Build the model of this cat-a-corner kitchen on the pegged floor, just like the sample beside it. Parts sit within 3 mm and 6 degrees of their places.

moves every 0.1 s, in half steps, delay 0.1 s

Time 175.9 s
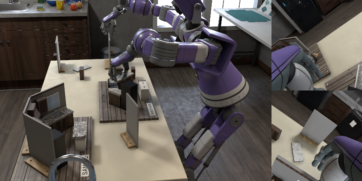C526 R459650767500600500401500490031t515524624i523570625m506570626r490540566e552614752 L484654592499600499599502514021t515471624i524435625m506436625r490460566e527598526

R500502500 L530466382502508498500
L533464384500508500500
L538466389500508500500
L548464389500508498500
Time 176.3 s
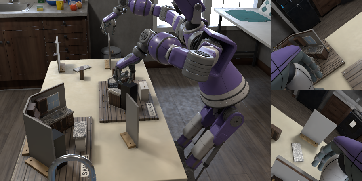C526 R459650767500600500401500490031t515524624i523570625m506570626r490540566e553615752 L491646567499600500600501507021t515471624i524435625m506436625r490460566e555603507

L557466393500508498500
L562466397498510498500
L564466396498510498500
L559470395500508498500e588548512
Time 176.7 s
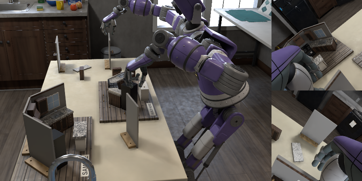C526 R459650767500600500401500490031t515524624i523570625m506570626r490540566e553615752 L504639544500600500600500500021t515471624i524435625m506436625r490460566e583614502

L553474394500508500500e570546513
L546482398500508500500e552538515
L538492409e535526512
L525506438
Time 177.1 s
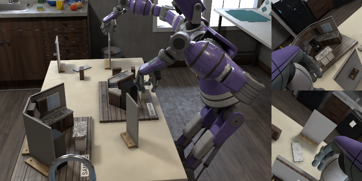C526 R459650767500600500401500490031t515524624i523570625m506570626r490540566e553614752 L515634521499600501600501494021t515471624i524435625m506436625r490460566e600624504

L514514469
L506508489
hold
hold
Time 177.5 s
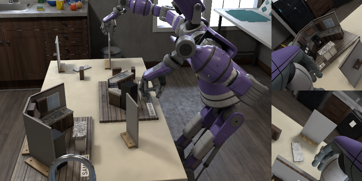C526 R459650767500600500401500490031t515524624i523570625m506570626r490540566e553615752 L517636515499600500600501494021t515471624i524435625m506436625r490460566e604626506

hold
R500510500t500505500i500496500m500494500
R500522500
R502534500i500496500m500494500
R502540500t500504500i500496500m500494499
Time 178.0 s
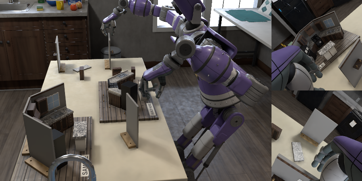C526 R459652767500600500401500490024t515527624i523567625m506566626r490540566e553615752 L517636515500600500600500494021t515471624i524435625m506436625r490460566e604626506

R500534500t500504500i500496500m500494500
R500526500i500496500m500495500
R500514500t500504500i500496500m500495500
Rt500504500i500496500m500495500
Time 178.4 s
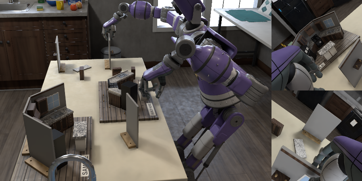C526 R459660767500600500401500490014t515532624i523562625m506559626r490540566e554616753 L517636515500600500600500494021t515471624i524435625m506436625r490460566e604626506

Rt500504500i500496500m500495500
Rt500504500i500496500m500495500
Rt500499500i500496500m500500499
Ri500495500m500500499
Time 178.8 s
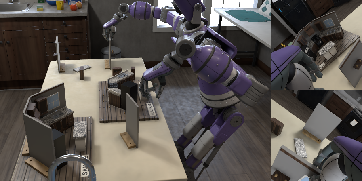C526 R459660767500600500401500490006t515535625i523558625m506554626r490540566e554616753 L517636515500600500600500494021t515471624i524435625m506436625r490460566e604626506

Ri500495500
Ri500495500
Rt501510497i499497498m500496498r500500499
Rt502520493i498494496m499492496r500500497
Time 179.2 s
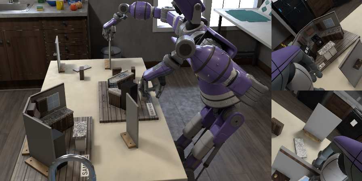C526 R459660767500600500401500490006t515533625i524553626m506555625r490540566e554616753 L517636515500600500600500494021t515471624i524435625m506436625r490460566e604626506

Rt503527490i497491495m499489495
Rt503524491m499490495r500500497
R500498500t502522491i498489495r500500497
R500494500m499489494
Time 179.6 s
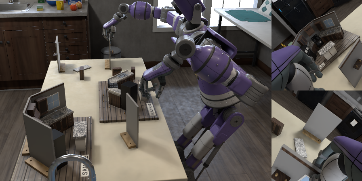C526 R459660767500600500401500490002t515537624i523554625m506553625r490540563e554616753 L517636515500600500600500494021t515471624i524435625m506436625r490460566e604626506

R500486500r500500497
R500478500
R500472500r500501497
R500476500
